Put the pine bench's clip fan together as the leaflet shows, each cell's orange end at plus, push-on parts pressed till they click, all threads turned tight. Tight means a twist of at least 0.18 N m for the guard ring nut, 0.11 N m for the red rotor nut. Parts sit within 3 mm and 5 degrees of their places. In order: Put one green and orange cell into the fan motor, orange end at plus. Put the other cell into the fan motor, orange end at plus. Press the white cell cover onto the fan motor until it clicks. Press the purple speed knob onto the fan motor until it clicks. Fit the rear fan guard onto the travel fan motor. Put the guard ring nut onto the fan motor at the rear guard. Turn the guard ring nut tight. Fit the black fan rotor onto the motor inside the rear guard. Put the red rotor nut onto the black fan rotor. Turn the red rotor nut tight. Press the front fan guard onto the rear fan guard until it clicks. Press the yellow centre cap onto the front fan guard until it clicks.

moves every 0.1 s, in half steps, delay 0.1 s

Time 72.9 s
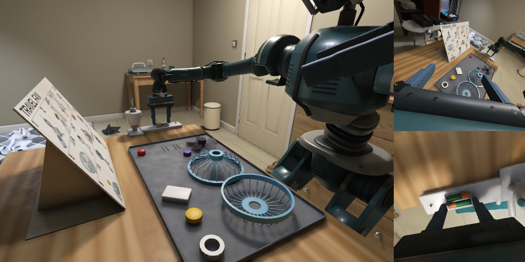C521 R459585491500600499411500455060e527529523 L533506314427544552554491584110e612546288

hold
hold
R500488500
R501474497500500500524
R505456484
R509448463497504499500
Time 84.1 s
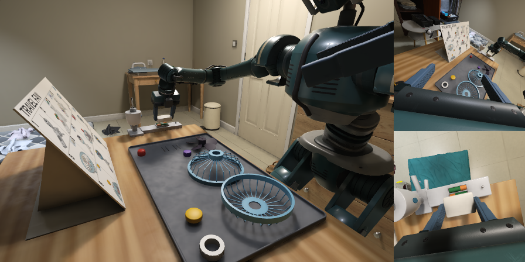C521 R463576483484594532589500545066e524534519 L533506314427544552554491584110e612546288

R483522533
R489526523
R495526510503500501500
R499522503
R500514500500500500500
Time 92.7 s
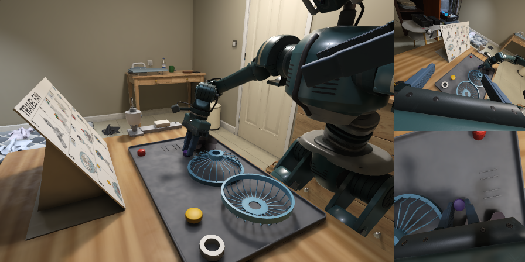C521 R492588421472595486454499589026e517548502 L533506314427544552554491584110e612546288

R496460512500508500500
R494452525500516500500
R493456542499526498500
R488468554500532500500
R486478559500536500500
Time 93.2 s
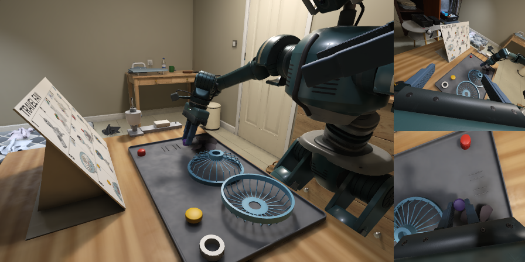C521 R491578426471595489464500593026e517544505 L533506314427544552554491584110e612546288

R487484561502536499500e514472537
R487486563502536499500e517472539
R487488563500536500500
R487492563500536500500
R488494565502536499500
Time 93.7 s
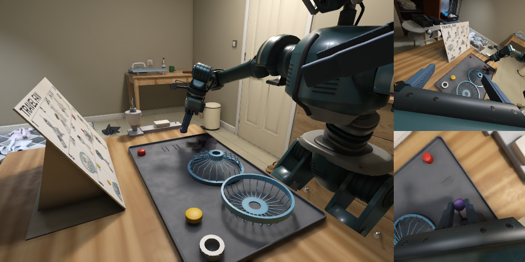C521 R487574443469595499497500600026e521537515 L533506314427544552554491584110e612546288

R488496565502536499500
R488496565500536500500
R490498564500536500500
R489498563500536500500
R487500563500536500500
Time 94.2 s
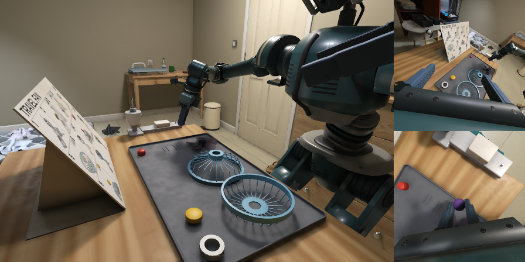C521 R484572460471595509530500595026e528530524 L533506314427544552554491584110e612546288

R488500565500536500500
R490502564502536499500
R490504564502536499500
R489506563501536502500
R489508563501536502500
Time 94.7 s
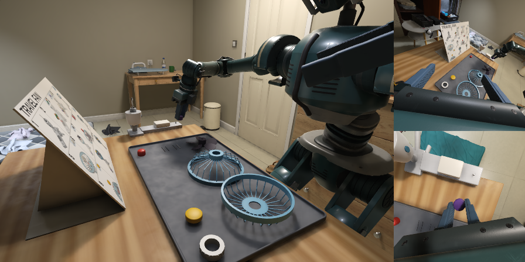C521 R481573477476595519560499580026e535523530 L533506314427544552554491584110e612546288

R490510558500532500500
R492514551500526500500
R494516538500516500500
R497516522500508500500
R499512509
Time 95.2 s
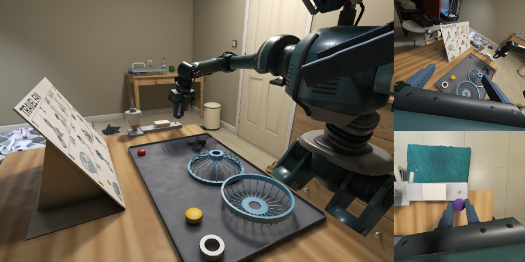C521 R478576492481595525578500562026e539518533 L533506314427544552554491584110e612546288

hold
R500500500
hold
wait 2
R494502508
R488506515
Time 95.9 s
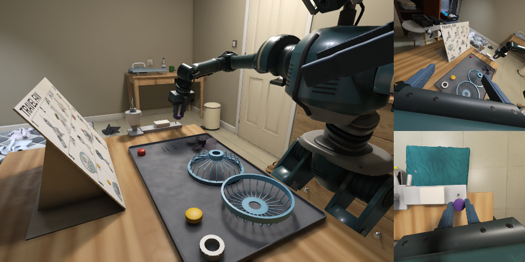C521 R478577493481595525579500561026e540517534 L533506314427544552554491584110e612546288

R484514520
R484522520502500499500
R490524514
R497522505
R500516500
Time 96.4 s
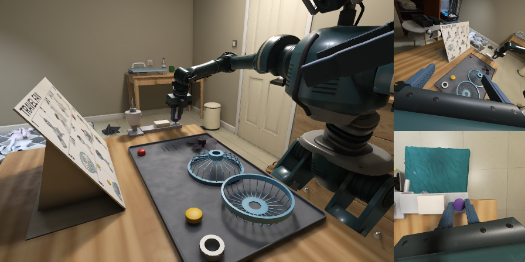C521 R475582497482595525579499561026e540518533 L533506314427544552554491584110e612546288

R499510498
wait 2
R499508498
R499506498
R499504498
hold
R501504497
hold
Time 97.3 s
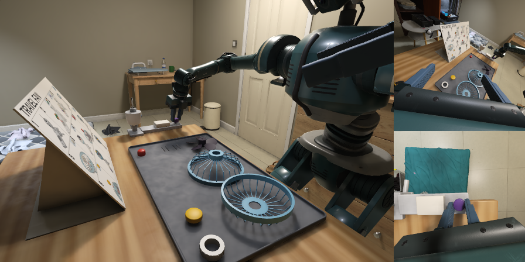C521 R475583497481595526579499561026e540519533 L533506314427544552554491584110e612546288

R502504499
R501500502
hold
R499500503
hold
R496500501
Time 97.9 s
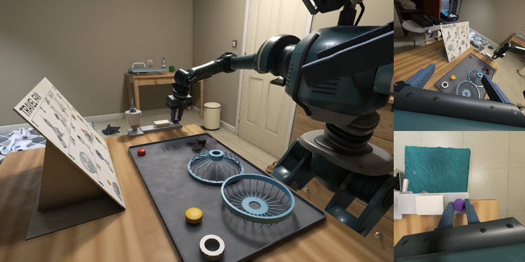C521 R475583497482595525579499561026e540518533 L533506314427544552554491584110e612546288

hold
R497500499
hold
R499500498
R500500500
R501500502
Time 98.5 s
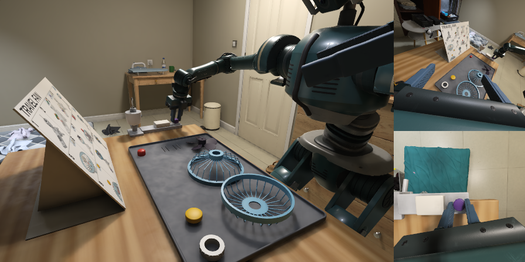C521 R475583497482595526579499561026e539519533 L533506314427544552554491584110e612546288

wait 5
R499500503
hold
hold
hold
R499502503
R499504503
hold
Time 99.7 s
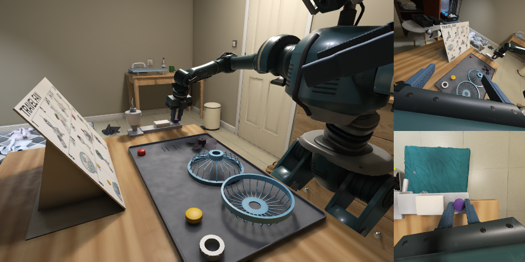C521 R475583497482595525579499561026e540519533 L533506314427544552554491584110e612546288

R499504503
hold
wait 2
R499504503
R499510503
R499514503
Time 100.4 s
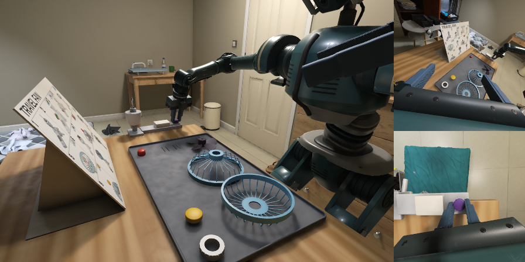C521 R475584497482595525579499561026e539519533 L533506314427544552554491584110e612546288

R499514503
R499518503
R499522503
R499528503
R499532503
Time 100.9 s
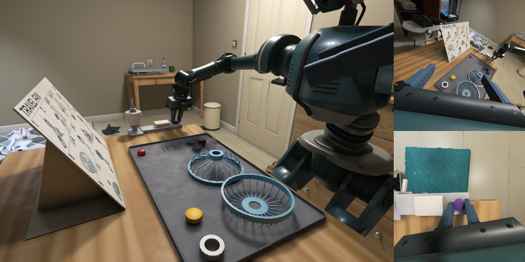C521 R475585497481595526579500561026e539519533 L534506314427544552554491584110e612546288

R499536504
R499540504
R497504503499500498500
hold
hold
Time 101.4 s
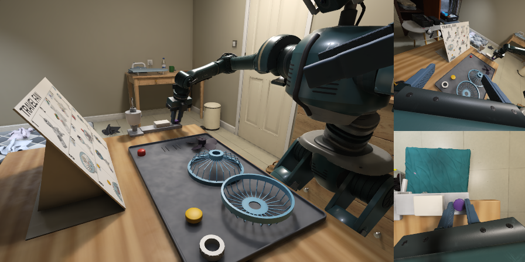C521 R475585497481595526579499561026e539519533 L533506314427544552554491584110e612546288

R497504503
hold
hold
R499502504499500498500
R499498504
hold
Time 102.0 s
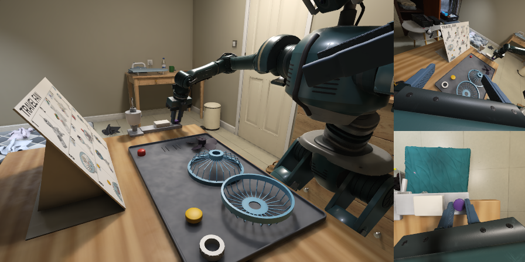C521 R475585497481595525579500561026e540519533 L533506314427544552554491584110e612546288

hold
hold
R499500503502500499513
hold
hold
hold
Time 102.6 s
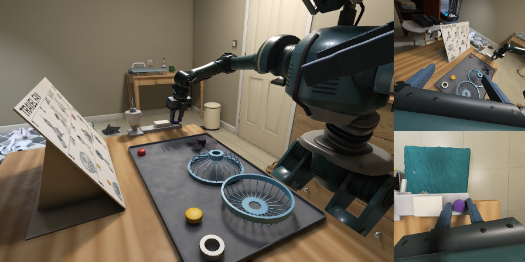C521 R475585497481595525579499561039e540519533 L533506314427544552554491584110e612546288

hold
hold
R500490500
R503478497500500500484
R508462485500498500500
R513450468500494500500
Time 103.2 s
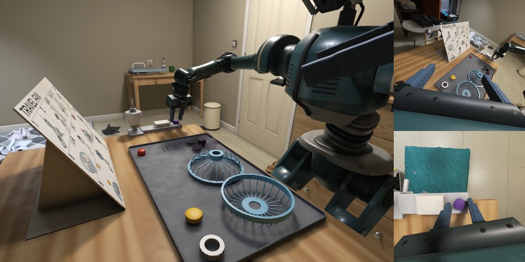C521 R475582497482595525579499561033e540518533 L533506314427544552554491584110e612546288

R519454449500482500500
R524468431500470500500
R525480424500466500500
R526484426500466500500
R524486427500464500500
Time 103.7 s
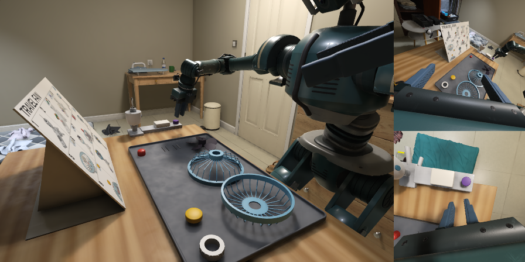C521 R481572481476595521564499577023e537521532 L533506314427544552554491584110e612546288

R524490427500464500500
R524492425500464500500
R524492425500464500500
R525494424500464500500
R526496426500466500500
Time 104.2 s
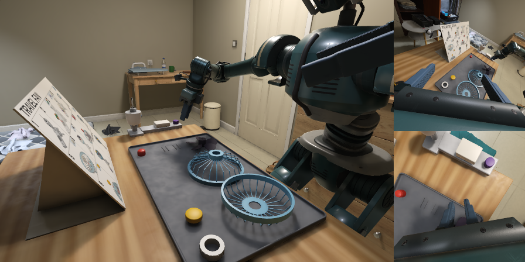C521 R487569461470595512535499594023e529530525 L533506314427544552554491584110e612546288

R526494426500466500500
R525496424500464500500e462516456
R525496424498464501500e462504456
R525496424498464501500e462500456
R527496424500464500500e458496451
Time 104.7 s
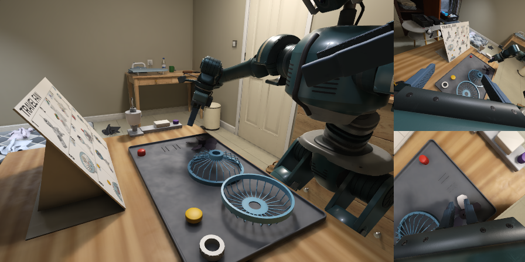C521 R494568440468595501502499600023e519536513 L533506314427544552554491584110e612546288

R527496424500464500500e460492448
R526498426500464500500e463492447
R526498426498466501500e469500443
R528498425498466501500
R527498424499464498500e472498440
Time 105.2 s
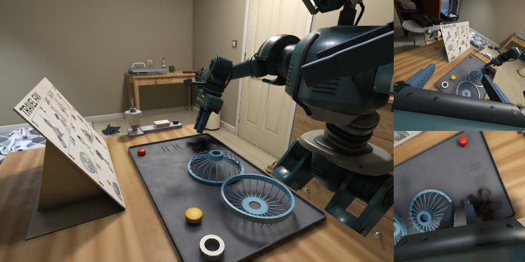C521 R502567420469594491470499595023e509535498 L533506314427544552554491584110e612546288

R527498424499464498500e472484440
R527500424498464501500e476488440
R528500425498464501500
R528500425500466500500
R528498425500466500500
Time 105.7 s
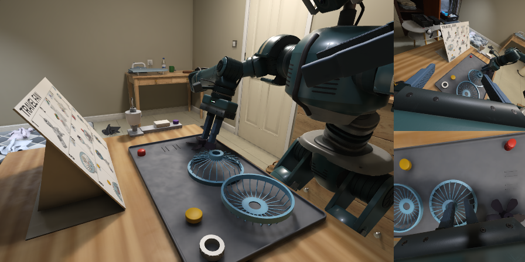C521 R509567400474595481440499580023e503534482 L533506314427544552554491584110e612546288

R528500425498464501500
R528500425498464501500
R529500427498466501500
R527500428499472498500
R526500432499478498500
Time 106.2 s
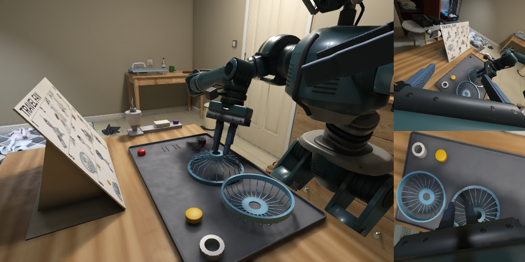C521 R517567380481594473418499557023e501534464 L533506314427544552554491584110e612546288

R519500449498488501500
R511500469498494501500
R504500488
R501500497
hold
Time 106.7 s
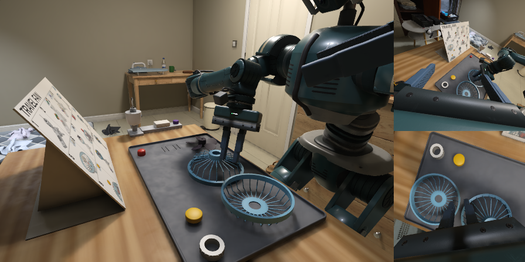C521 R520567370484594471413500550023e502534453 L533506314427544552554491584110e612546288

hold
R499510496
R497520492
R496536487
R492548484
R492550484
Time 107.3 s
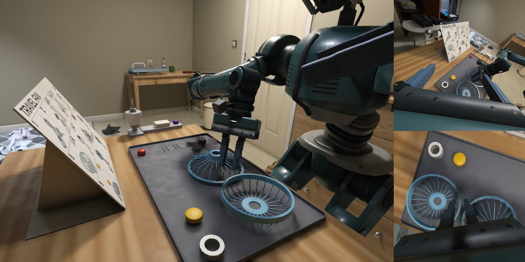C521 R519573368484594471413500550023e502536453 L533506314427544552554491584110e612546288

R493542485
R494532489
R496522493
R497512497
hold
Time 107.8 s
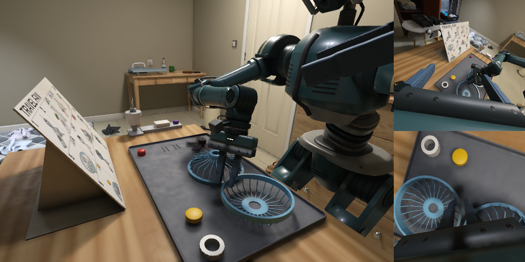C521 R518582365484594471413500550023e504540452 L533506314427544552554491584110e612546288

hold
R500500500500500500477
hold
hold
hold
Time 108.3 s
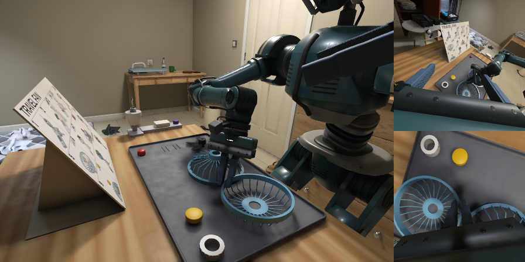C521 R518582365483594471413500550006e504540452 L533506314427544552554491584110e612546288

hold
hold
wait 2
R502488499
R499476503
R492460515500502500500
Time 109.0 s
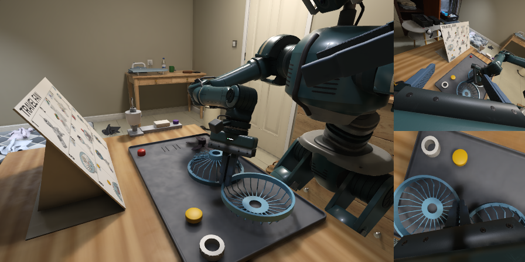C521 R518581365483594471413500550004e504540452 L533506314427544552554491584110e612546288

R481448532500506500500
R465444554500516500500
R454450572500526500500
R449454582500532500500
R448458585500534500500
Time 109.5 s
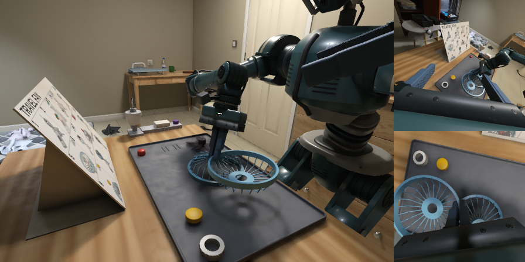C521 R510568378480594473421500562004e501534461 L533506314427544552554491584110e612546288

R446462585500534500500
R445466588502534499500
R445466588502532499500
R445468588500532500500
R447470587500534500500
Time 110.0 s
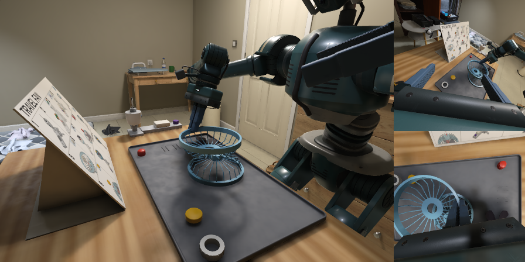C521 R495558401473594481444500583004e501529481 L533506314427544552554491584110e612546288

R447470587500534500500
R445470590502534499500
R443472590502534499500
R443474590501532502500
R445474590501532502500
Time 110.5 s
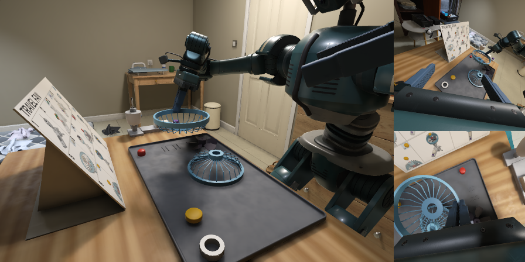C521 R480550425468594491472500596004e506524499 L533506314427544552554491584110e612546288

R446476592500534500500
R445476590500534500500
R445478590500532500500
R448478591500532500500
R448480591500534500500
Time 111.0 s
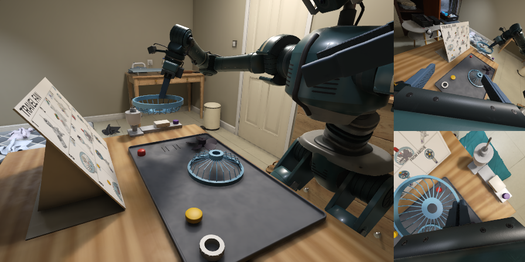C521 R466543450467594500502501600004e514520512 L533506314427544552554491584110e612546288

R446482592501534502500
R446484592503534501500
R446486592502534499500
R446488592500532500500e508484510
R446494592501530502500
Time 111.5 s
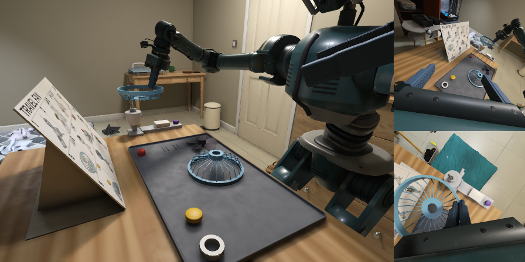C521 R452539475469595511533500594004e518517517 L533506314427544552554491584110e612546288

R452500579501524502500
R460510564501516502500
R473516540501508502500
R488518521
R496510508
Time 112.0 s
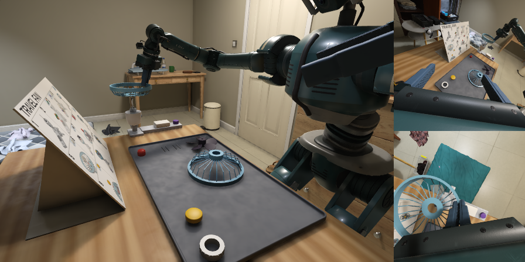C521 R442541492471594516548500588004e519515518 L533506314427544552554491584110e612546288

R499504503500500500500
hold
R501500497
R501502497
R501512497
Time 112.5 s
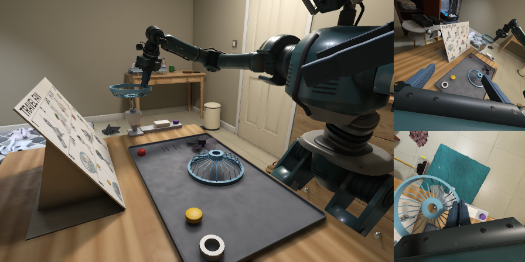C521 R441542492471594516548500588004e519516518 L533506314427544552554491584110e612546288

R500524500
R500538500
R500546500
R500544500
R500538500
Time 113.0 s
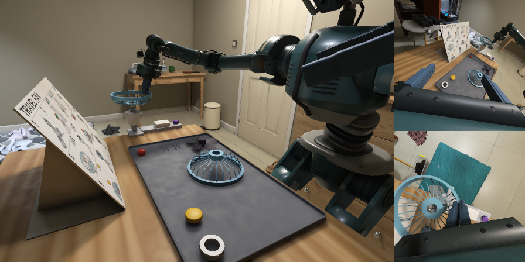C521 R441551492471594516548500587004e520518519 L533506314427544552554491584110e612546288

R499530498
R500528500
R500522500
R500516500
hold
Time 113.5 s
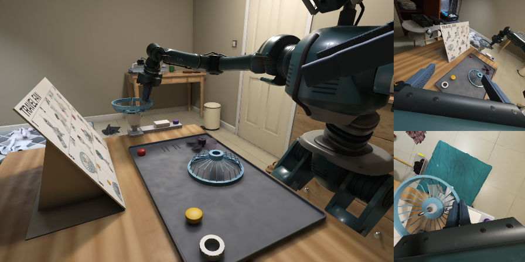C521 R441558492471594516548500588004e521520520 L533506314427544552554491584110e612546288

hold
R500502500499500498519
hold
hold
hold
